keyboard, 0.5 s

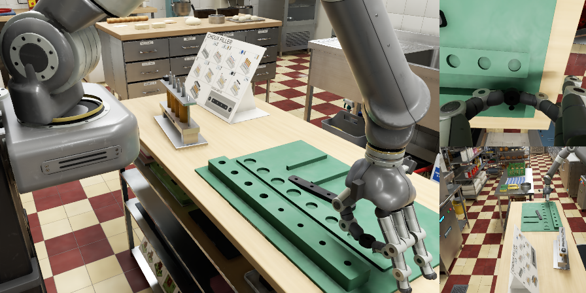R 279 473 559, 1 100 -2, 52 -3 -85, 24, tips 0 -26 157, 30 103 173, 0 21 160, -30 99 175. Base. Camera 1375, 0 44 90, 100 0 0

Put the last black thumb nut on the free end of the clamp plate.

> a61 r58 w90 q18 x15
